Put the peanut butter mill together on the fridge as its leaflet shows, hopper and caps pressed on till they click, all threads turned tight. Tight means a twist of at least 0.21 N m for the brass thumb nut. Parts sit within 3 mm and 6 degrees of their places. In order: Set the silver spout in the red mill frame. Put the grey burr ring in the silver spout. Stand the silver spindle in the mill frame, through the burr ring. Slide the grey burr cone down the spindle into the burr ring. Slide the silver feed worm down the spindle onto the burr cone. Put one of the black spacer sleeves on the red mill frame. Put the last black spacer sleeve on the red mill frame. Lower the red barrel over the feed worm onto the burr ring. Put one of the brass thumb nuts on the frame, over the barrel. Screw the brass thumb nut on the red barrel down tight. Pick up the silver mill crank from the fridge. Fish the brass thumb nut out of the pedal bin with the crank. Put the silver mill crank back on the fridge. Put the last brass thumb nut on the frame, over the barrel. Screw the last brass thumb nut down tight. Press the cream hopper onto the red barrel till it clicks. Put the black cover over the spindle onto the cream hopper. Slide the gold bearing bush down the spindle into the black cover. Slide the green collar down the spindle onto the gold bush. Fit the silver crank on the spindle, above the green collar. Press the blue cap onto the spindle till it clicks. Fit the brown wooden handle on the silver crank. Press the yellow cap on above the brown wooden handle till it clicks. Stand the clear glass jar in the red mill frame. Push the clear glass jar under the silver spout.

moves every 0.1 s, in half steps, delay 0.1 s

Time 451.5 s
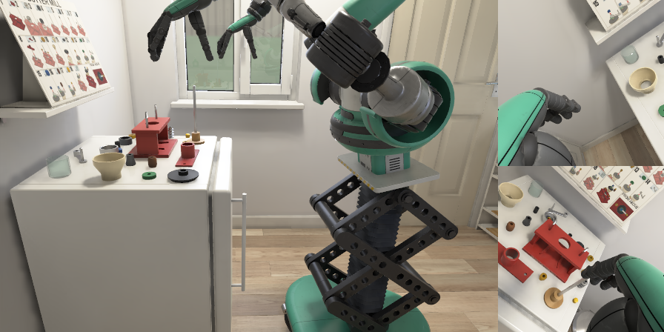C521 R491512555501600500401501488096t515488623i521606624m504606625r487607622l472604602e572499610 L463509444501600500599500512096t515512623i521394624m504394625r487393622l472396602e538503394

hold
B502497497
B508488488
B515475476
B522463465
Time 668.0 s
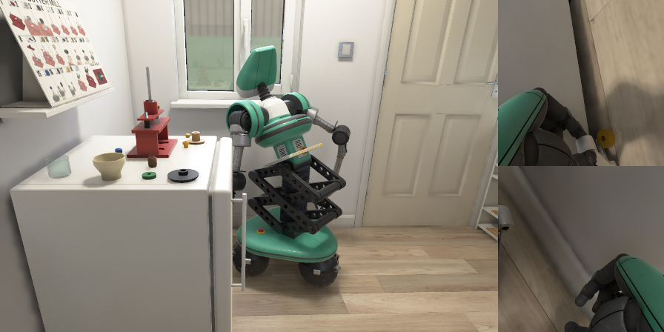C521 R620753728506599487456514589009t515530624i515565625m506544574r490540566l479539560e633620700 L447785599531589468587487548001t516464624i516440625m507455562r489457556l478458551e484659622

L491500517
L491498517
L492498516
L491500517
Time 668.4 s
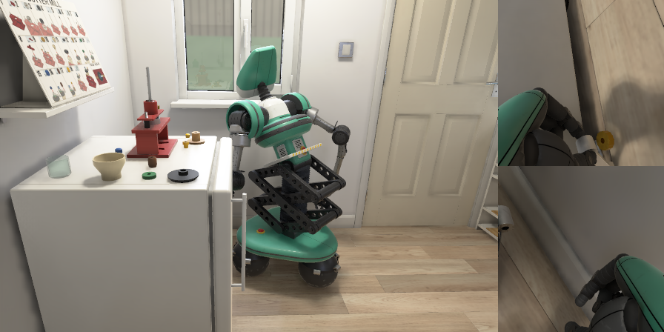C521 R620753728506599487456514589009t515530624i515565625m506544574r490540566l479539560e633620700 L446785602531589468587487548001t516464624i516440625m507455562r489457556l478458551e483659624

L491500517
L491500517
L492498516
L490498516
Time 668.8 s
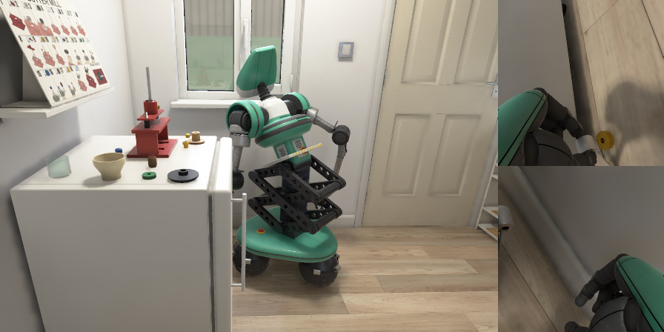C521 R620753728506599487456514589009t515530624i515565625m506544574r490540566l479539560e633620700 L444785605531589468587487548001t516464624i516440625m507455562r489457556l478458551e482660626

L490500516
L490500516t500490496
L496500511
hold
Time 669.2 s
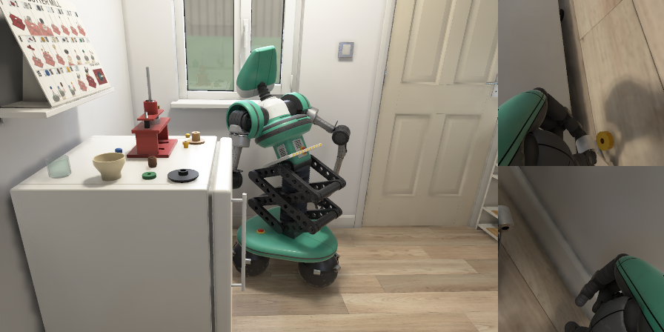C521 R620753728506599487456514589009t515530624i515565625m506544574r490540566l479539560e633620700 L442785609531589468587487548001t516464624i516440625m507455562r489457556l478458551e480660629

hold
hold
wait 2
L499500498
hold
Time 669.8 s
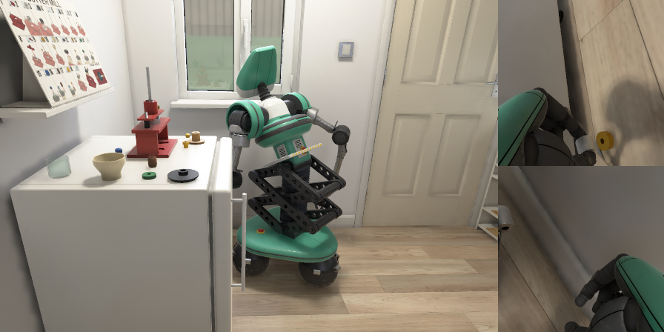C521 R620753728506599487456514589009t515530624i515565625m506544574r490540566l479539560e633620700 L442785609531589468587487548001t516464624i516441625m507455562r489457556l478458551e480660629

hold
hold
B500500499
B500500489
B500500472
